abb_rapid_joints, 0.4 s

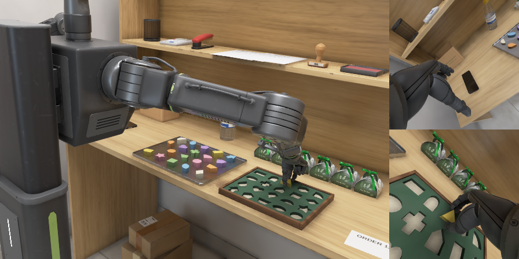R joints 75 69 -102 93 57 -32 41, 544 -377 31, 0 1 -100, 100 5 0, 31, tips 13 18 104, 20 61 106, 5 61 105, -9 36 47, -18 35 43. L joints -57 71 82 131 83 -81 23, 361 413 282, 0 0 -100, -100 0 0, 81, tips 13 10 103, 18 -89 104, 3 -90 105, -11 -90 102, -24 -88 86. Torso joints 666. Base. Camera -454 -818 552, 72 61 -33, 66 -75 5
T_ROB_R: MoveAbsJ [75.5,69.3,-102.2,93.4,57.3,-32.5,41.3], vmax, fine, tool0;
T_ROB_R: g_MoveTo 30.5;
T_ROB_R: Set_thumb [12.6,18.1,104.2];
T_ROB_R: Set_index [20.0,61.1,105.5];
T_ROB_R: Set_middle [5.3,61.4,105.2];
T_ROB_R: Set_ring [-8.8,35.6,47.3];
T_ROB_R: Set_little [-18.2,34.7,43.2];
T_ROB_L: MoveAbsJ [-56.7,71.0,82.2,131.2,83.4,-80.7,22.7], vmax, fine, tool0;
T_ROB_L: g_MoveTo 80.6;
T_ROB_L: Set_thumb [12.7,10.4,103.3];
T_ROB_L: Set_index [17.7,-89.0,104.3];
T_ROB_L: Set_middle [3.4,-89.5,105.2];
T_ROB_L: Set_ring [-10.5,-90.1,102.1];
T_ROB_L: Set_little [-23.6,-87.9,85.7];
Set_torso [666.1];
Set_base [0.0,0.0,0.0];

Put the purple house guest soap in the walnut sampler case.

T_ROB_R: MoveAbsJ [77.7,70.2,-100.3,99.2,55.7,-38.3,44.6], vmax, fine, tool0;
T_ROB_R: g_MoveTo 38.5;
T_ROB_R: Set_thumb [12.8,13.7,104.2];
T_ROB_R: Set_index [20.3,65.2,105.5];
T_ROB_R: Set_middle [5.2,65.4,105.1];
T_ROB_R: Set_ring [-8.7,35.2,52.7];
T_ROB_R: Set_little [-18.4,34.1,47.7];
Set_base [-0.1,-0.1,0.0];
